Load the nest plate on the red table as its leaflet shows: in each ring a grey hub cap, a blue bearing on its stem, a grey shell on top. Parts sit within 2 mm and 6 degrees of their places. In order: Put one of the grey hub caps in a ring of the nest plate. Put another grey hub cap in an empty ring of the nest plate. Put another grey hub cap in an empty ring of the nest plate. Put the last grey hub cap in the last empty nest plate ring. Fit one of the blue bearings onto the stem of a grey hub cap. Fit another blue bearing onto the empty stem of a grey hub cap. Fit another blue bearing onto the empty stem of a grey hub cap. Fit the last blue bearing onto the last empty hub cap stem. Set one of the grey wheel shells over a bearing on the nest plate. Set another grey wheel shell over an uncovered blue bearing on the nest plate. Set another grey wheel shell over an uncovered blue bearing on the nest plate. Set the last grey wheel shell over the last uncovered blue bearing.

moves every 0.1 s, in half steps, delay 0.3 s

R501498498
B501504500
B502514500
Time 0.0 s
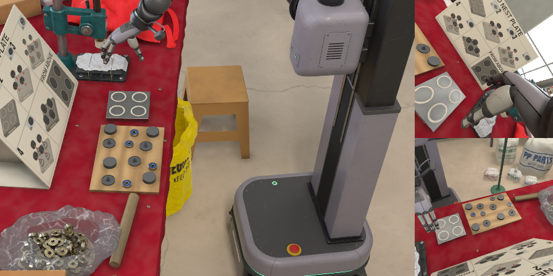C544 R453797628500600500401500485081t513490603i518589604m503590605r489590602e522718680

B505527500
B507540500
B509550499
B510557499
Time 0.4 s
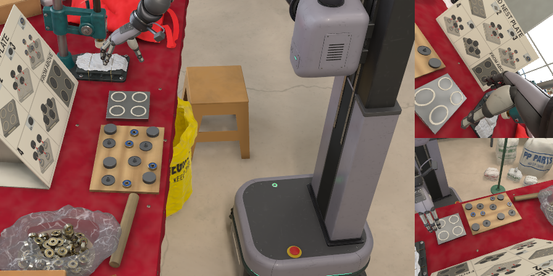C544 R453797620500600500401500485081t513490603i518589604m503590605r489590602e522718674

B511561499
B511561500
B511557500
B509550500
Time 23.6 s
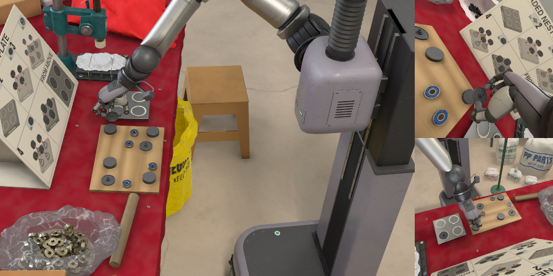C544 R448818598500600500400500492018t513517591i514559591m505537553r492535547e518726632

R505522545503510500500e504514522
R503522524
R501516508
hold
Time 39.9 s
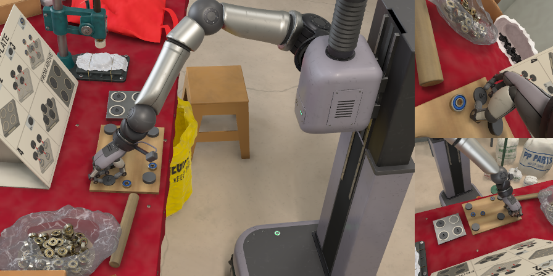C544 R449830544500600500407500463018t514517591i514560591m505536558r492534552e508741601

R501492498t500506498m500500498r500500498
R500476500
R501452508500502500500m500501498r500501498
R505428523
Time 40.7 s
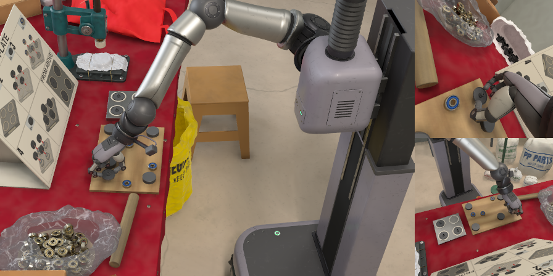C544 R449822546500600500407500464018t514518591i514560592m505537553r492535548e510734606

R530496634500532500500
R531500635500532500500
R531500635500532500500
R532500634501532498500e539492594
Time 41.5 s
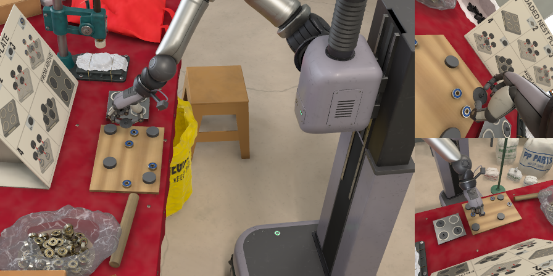C544 R459817593500600499400500499018t514518591i514560592m505537553r492536547e521724636

R513530551
R506526526
R501518508
hold
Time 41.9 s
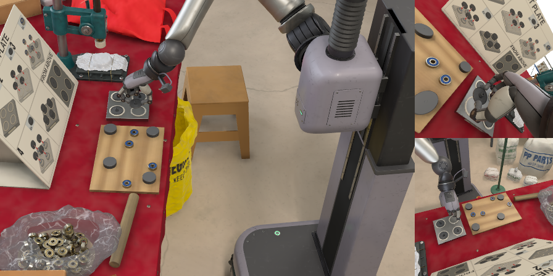C544 R463819608500600499400500510018t514518591i514560592m505537553r492536547e527726646

hold
hold
hold
R503514500494500501500
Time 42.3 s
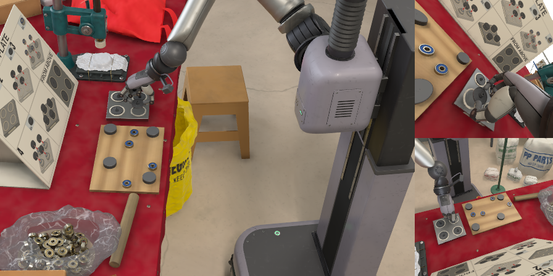C544 R463823610500600499401500510018t514518591i514560592m505537553r492536547e526727647

R504528501489500502500
R504536501489500502500
R503532500
R502520497
hold
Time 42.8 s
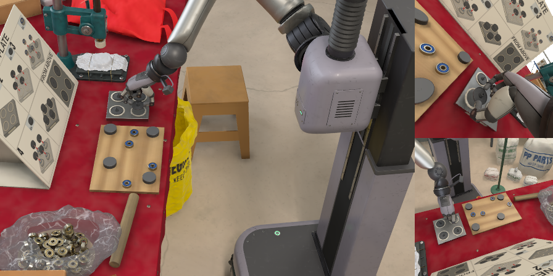C544 R463826611499600495401500510018t514518591i514560592m505537553r492536547e526731650

hold
hold
Rt500503499i501496499
Rt500499500i500499500
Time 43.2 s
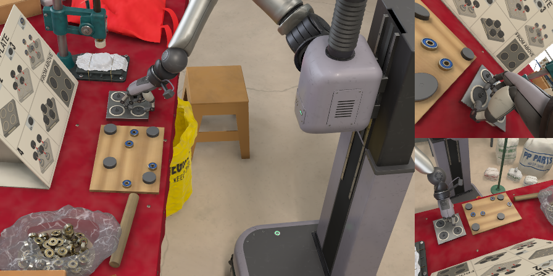C544 R463829610499600494401499510018t514518591i514559592m505537553r492536547e525733650

Rt500498500i500502500
Rt500497500i500503500
Rt499496500i499505500
Rt499495500i499506500m500499502r500499502
Rt499495500m500500505r500499504
Rt500497500i500504500m500499506r500498506
Rt501500500i500501500m500499506r500499505
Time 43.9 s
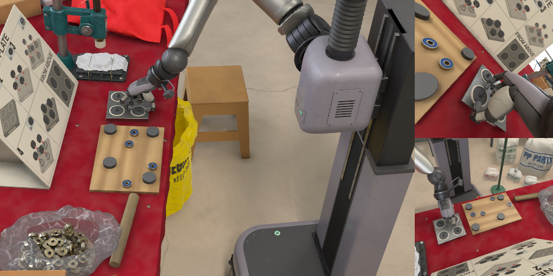C544 R464829610499600494401500510023t513515590i514563591m505537553r492536547e525733650

Rt500501500m500500505r500499504
Ri500499500r500500503
Rt500501500
hold
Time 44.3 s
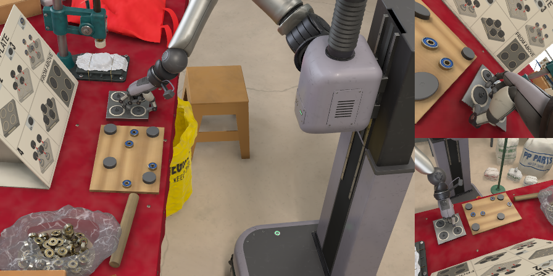C544 R464829610499600494401500510027t513512591i513567591m505536561r492534553e525733650

hold
R501482498
R499464494e513478499
R499444474500496500500e510462485
R496436448503490500500t500504500i500496500e503452465
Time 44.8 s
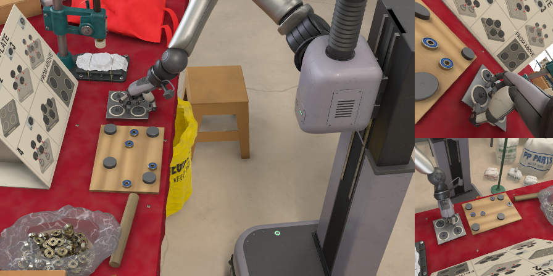C544 R463829610499600494401500510026t513513591i513566591m505537562r492534555e525733650

R491448410506478499500t500505500i500495500e482456438
R488470383508468499500
R486492367510464500500t500499500i500499500
R488504369510464500500t500500499i500498499m500500499r500500499
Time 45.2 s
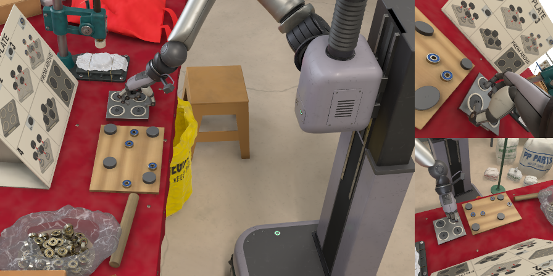C544 R462818600500600496400500502021t513516591i514562591m505537562r492534555e526726645

R491518393507474500500t500499500i500499500m500500501r499500500
R496528423i500498500m500499500
R497530459500494500500t500503499i500496499m500500499r500500499
R500522483t501502500i500501500m499500500r500500501
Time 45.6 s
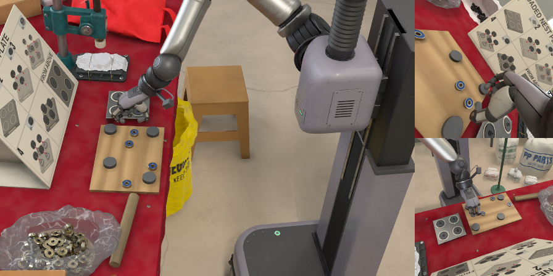C544 R460819582500600501401500485020t513516590i514561591m505537562r492534555e518724628

R501512496m500500501
Rm500500501r500500501
hold
hold
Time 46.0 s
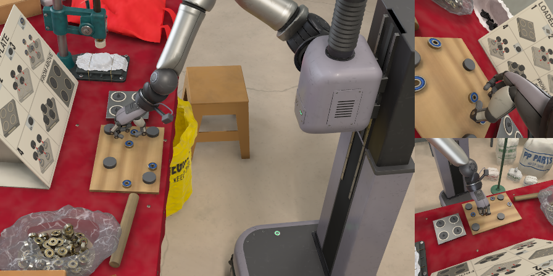C544 R460824576501600501402501482018t514518590i514560591m505536562r491534555e515727624

R500512500
R500526500499500502500
R500534500
R500532500
R503522500
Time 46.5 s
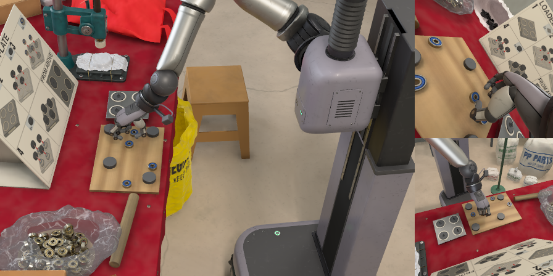C544 R460827577500600500402500482018t514518590i514561591m505536563r491534556e514729624

hold
hold
Rt500504500i500496500
Rt500505500i500495500
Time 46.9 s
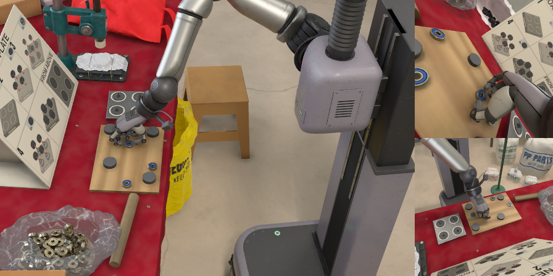C544 R460830577500600500402500482018t514518590i514561591m505536563r491534556e512733625

hold
Ri500495500
Ri500495500
Rt500499499i500498499
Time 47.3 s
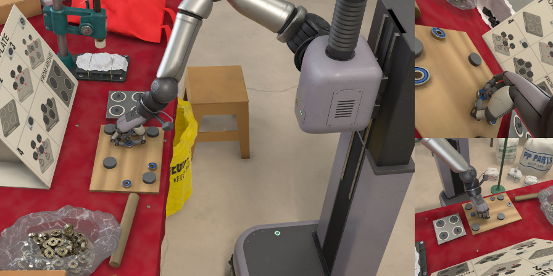C544 R460830577500600500402500482012t514522590i514557591m505536563r491534556e512733625

Rt500502498i500497498m500500498r500500498
Rt501505498i501496498m500500497
Rr500500497
Rt501506499i501494498m500500497
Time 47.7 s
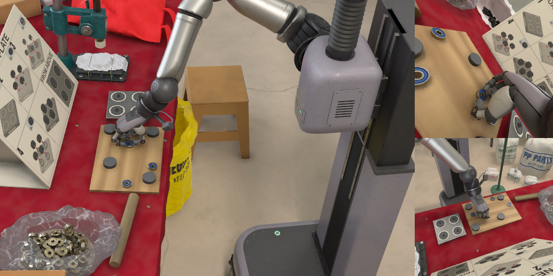C544 R460830577500600500402500482012t514521590i515555591m505536562r491534555e512733625

Ri501493498m500500497r500500498
Rr500500498
Rm500500497r500500498
hold
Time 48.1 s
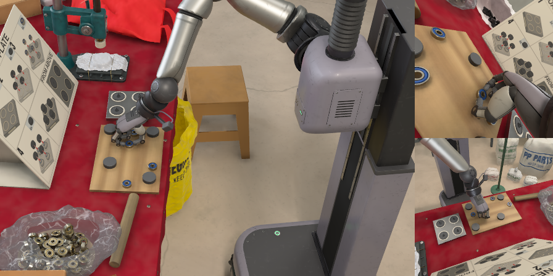C544 R460830577500600500402500482010t514523590i515555591m505537558r491534552e512733625

Rm500500497r500500498
R501492498
R501478498e507488505
R499456504m500501499r500501498e516472509
R498434513e527456514
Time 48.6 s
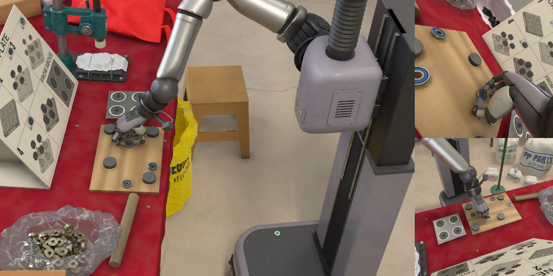C544 R460830577500600500402500482010t515523591i515554592m505537554r491534550e513732625

R492430539500506500500
R484444570500516500500
R478466600500526500500m500500499r500501499
R475482615500532500500
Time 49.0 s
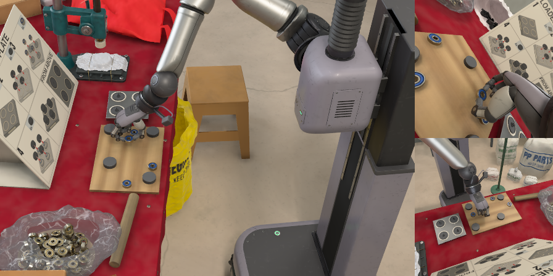C544 R459823578500600500402500482011t515523591i515554592m505537553r491535548e516726627

R473492621500534500500
R473498621500534500500e518508547
R471500620500534500500e516510543
R472500618502532501500e514512539
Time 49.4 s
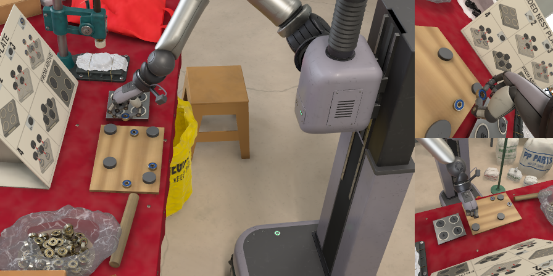C544 R455817595500600500400500497011t515523591i515554592m505537553r491536547e521723635

R476504603502526501500e510514531
R483512579502516501500
R490518552500508500500
R496518527
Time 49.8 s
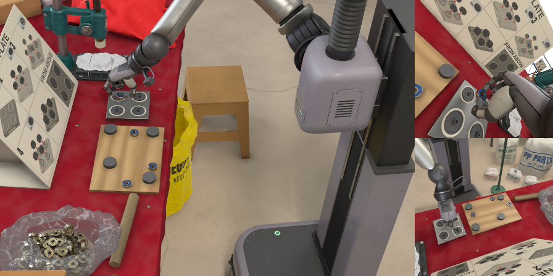C544 R450817616500600500401500517011t515523591i515554592m505537552r491536547e524725642

R499514509
hold
R500502497502500501500
hold
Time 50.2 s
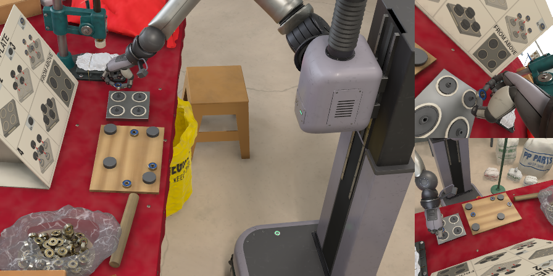C544 R448820625500600500402500522011t515523591i515554592m505537552r491536547e524728644

hold
hold
R500508500499500487500
R499516502496500475500
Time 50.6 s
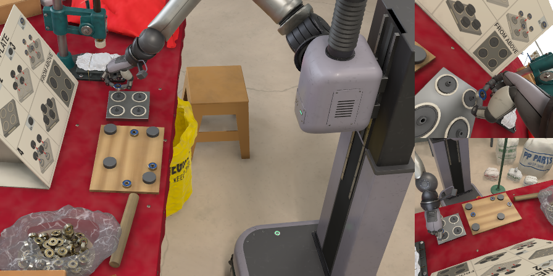C544 R448821625499600500402499522011t515523591i515554592m505537552r491536547e523728644

R496522499494500467500
R496522499493500468500
R498520499495500477500
R503514500
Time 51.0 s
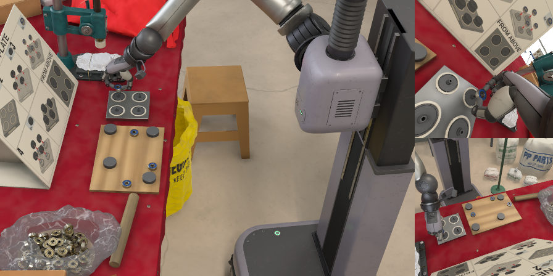C544 R448823625508600499403508522011t515523591i515554592m505537552r491536547e521729641

R505506496
R507502497500500503500
R507502497504500512500
R506500499505500523500
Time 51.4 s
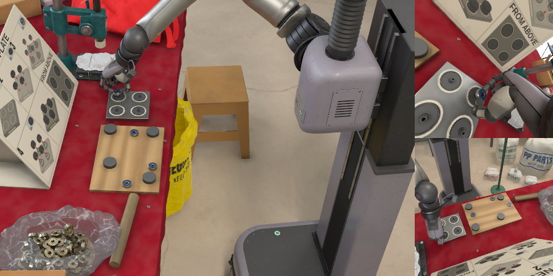C544 R448826625521598496405521522011t515523591i515554592m505537552r491536547e519734642

R507502497507500527500
R505502496504500525500
R505504496503500520500e499490487
R504504498502500514500
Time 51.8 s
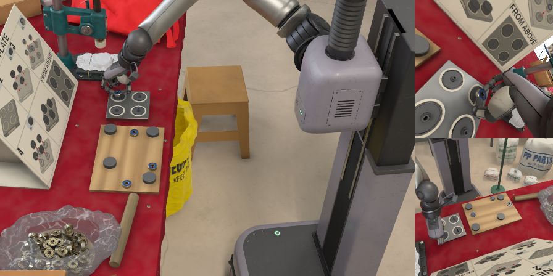C544 R448827625510599499403510522011t515523591i515554592m505537552r491536547e519730639

hold
hold
R501498498
hold
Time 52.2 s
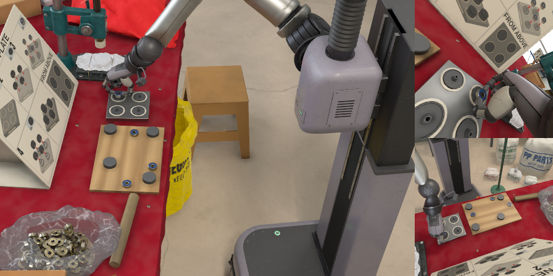C544 R448828625501600501403501522011t515523591i515555592m505537552r491536547e519729638

hold
Rt500505498i501495498
Rt500502499i500498499
Rt500499500i500501500
Rt500497500i500502500
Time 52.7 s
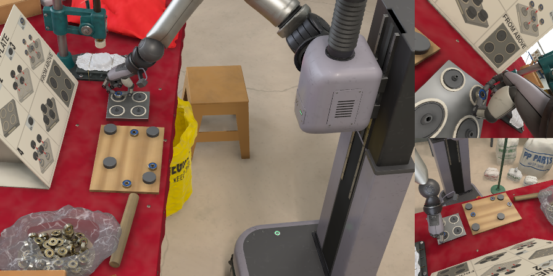C544 R448828625501600501403501522011t515523590i515555592m505537552r491536547e519729638

Rt500496500i500503500
Rt499495500i499504500
Rt499497500i499504500m500499504r500499504
Rm500498506
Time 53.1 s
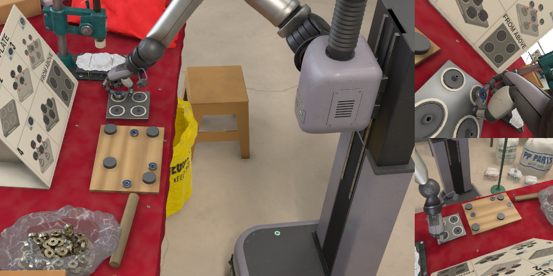C544 R448828625501600501403501522014t515520590i515557592m505537552r491536547e519729638

Rm500498506r500500505
Rm500500505r500499505
Rm500501504
Rm500501503r500499503
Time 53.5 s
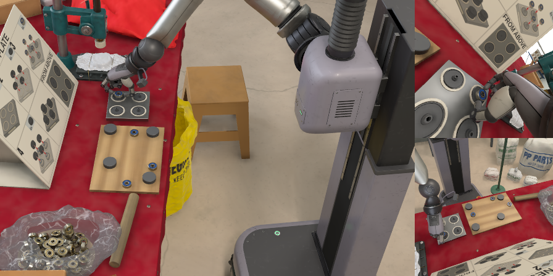C544 R448828625501600501403501522018t514517590i514561592m505536557r491535550e519729638

hold
hold
R501484498
R502466497
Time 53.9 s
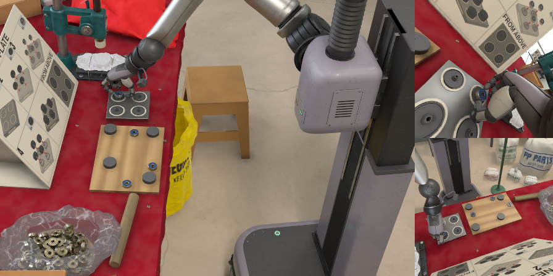C544 R448828625501600501403501522019t514517590i514561592m505536562r491534555e519729638

R507442483500498500500
R514428466500496500500
R528438434500486500500
R540460406500476500500
R550480386500468500500
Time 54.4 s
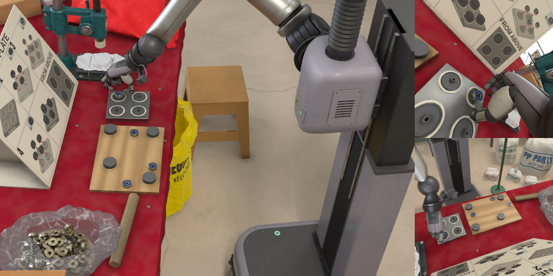C544 R449822624501600501402501522019t514517590i514561592m505536562r491534555e522723635

R553492378500466500500e503486482
R552496375500466500500e497492480
R552500375498466499500
R552500375498464499500
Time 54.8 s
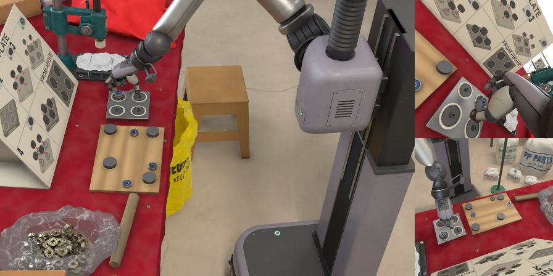C544 R455815608500600501400500508019t514517590i514561592m505536562r491534555e524717631

R552500375498464499500
R554498376500464500500
R554500376500466500500
R551506380498468499500e484508450
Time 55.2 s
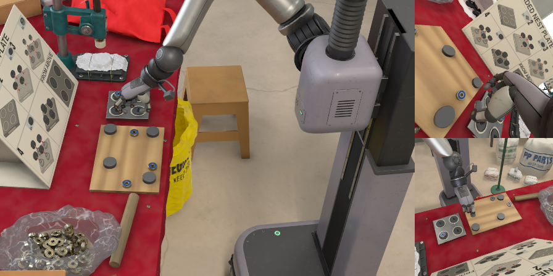C544 R464815587501600501401501487019t514517590i514561592m505536562r491534555e523716626

R548514387498472499500
R535530417497482500500
R523542447
R512542477
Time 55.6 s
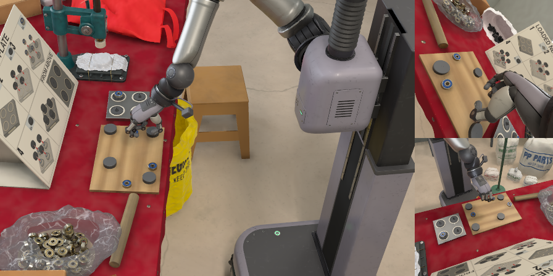C544 R473816566501600501405501468019t514517590i514561592m505536562r491534555e520717616

R504530491500498500500
hold
hold
hold
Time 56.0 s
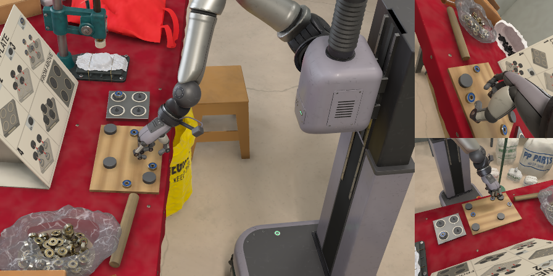C544 R477823557501600500408501462019t514517590i514561592m505536562r491534555e516723613

hold
R502514501
R500528503499500502500
R499536502
R500536500
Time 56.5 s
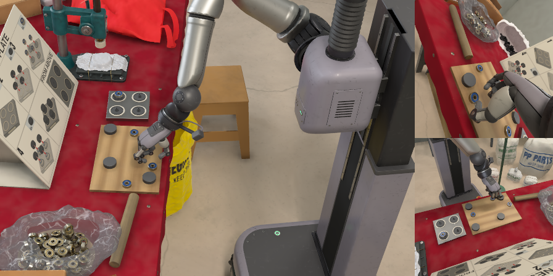C544 R477823557501600500408501461019t514517590i514561592m505536562r491534555e515724613

R501524498
hold
hold
Rt501504500i501496500
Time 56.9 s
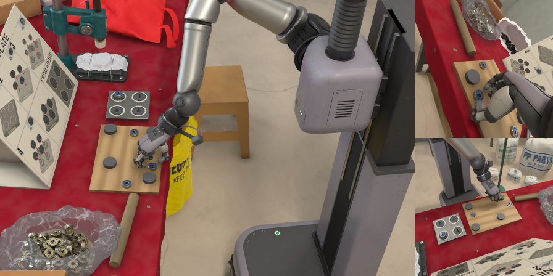C544 R476829557500600500408500461019t514517590i514561592m505536562r491534555e512729613

Rt501505500i501495500
Ri501495500
Rt500503500i500495500
Ri500495500
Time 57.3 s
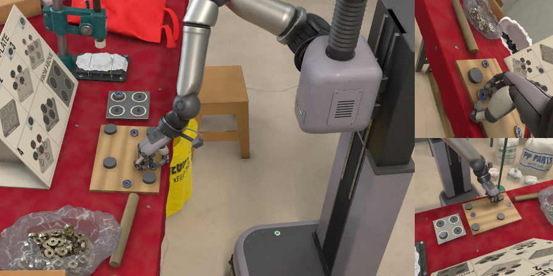C544 R476830557500600500408500462015t514520591i514558592m505536562r491534555e512729613

Rt499499499i500498499
Rt500502499i501497498m500500499r500500499
Rt500505498i501495497m500500497r500500497
hold
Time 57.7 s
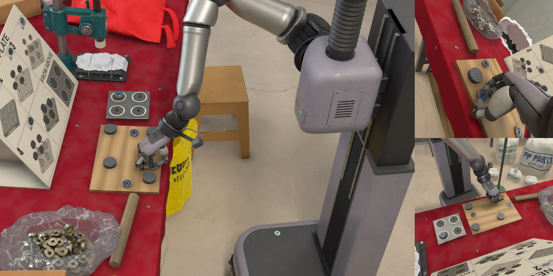C544 R476830557500600500408500462011t514521591i514555592m505536562r491534555e512729613

Rt501507498i501493498m500500497
Rt501506498m500500497r500500498
Rr500500498
Ri501493497m500500497r500500498
